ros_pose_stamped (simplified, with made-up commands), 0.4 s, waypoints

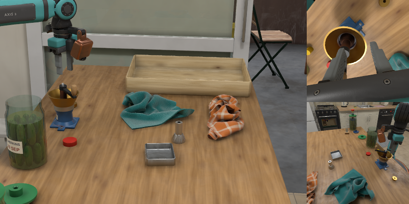R 281 285 194, 0 1 -100, 31 95 1, 44. Camera 1017 -1317 767, -23 90 -37, 97 25 1
pose: {position: {x: 0.2808, y: 0.2847, z: 0.1942}, orientation: {x: -0.155, y: -0.988, z: -0.005, w: 0.002}}
gripper: {position: 0.0442}

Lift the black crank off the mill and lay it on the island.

pose: {position: {x: 0.2899, y: 0.2416, z: 0.2042}, orientation: {x: -0.313, y: -0.950, z: 0.000, w: 0.000}}
